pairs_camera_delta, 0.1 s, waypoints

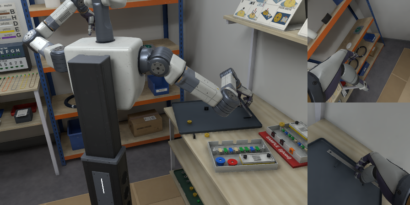R 512 16 1636, 6 90 44, 99 -11 9, 7, tips 16 37 124, 23 59 125, 6 58 125, -10 40 62, -21 39 56. L -357 -427 1712, 6 90 44, -25 44 -86, 96, tips 15 12 123, 21 -106 124, 4 -106 125, -13 -107 122, -28 -104 102. Base. Camera 814, -6 -90 -44

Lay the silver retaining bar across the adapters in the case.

R: position x=-15 y=-19 z=-56 rotation rx=-0.7 ry=-8.7 rz=-4.1 grip=-7 thumb thumb_x=+2 thumb_y=+16 thumb_z=-6 index index_x=-1 index_y=-9 index_z=-3 middle middle_x=+0 middle_y=-8 middle_z=-3 ring ring_x=+0 ring_y=+0 ring_z=-3 little little_x=+0 little_y=+0 little_z=-3 | L: position x=-1 y=+0 z=+0 | base forward=+0 left=+0 turn_left=+0.0
